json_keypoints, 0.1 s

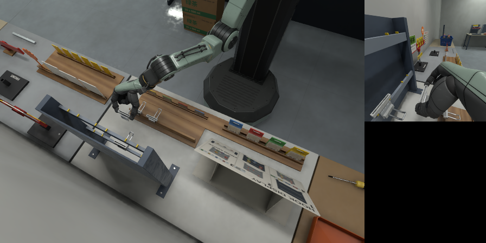R 801 -241 218, 60 3 -80, 6 -100 1, 34, tips 19 20 149, 20 91 150, 8 54 76, -13 51 67. Base. Camera 972 217 997, -30 -28 -91, -53 85 -8
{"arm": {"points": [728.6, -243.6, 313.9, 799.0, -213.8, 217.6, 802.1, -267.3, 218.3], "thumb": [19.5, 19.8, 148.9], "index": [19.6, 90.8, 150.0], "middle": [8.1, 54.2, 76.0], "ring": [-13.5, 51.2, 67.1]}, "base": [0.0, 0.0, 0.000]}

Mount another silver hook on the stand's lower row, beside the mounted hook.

{"arm": {"points": [761.9, -274.4, 330.6, 833.1, -252.7, 234.5, 835.3, -290.8, 235.1], "thumb": [21.2, 40.5, 145.7], "index": [22.4, 71.2, 146.9], "middle": [8.1, 53.4, 76.5]}, "base": [0.1, 0.0, 0.000]}
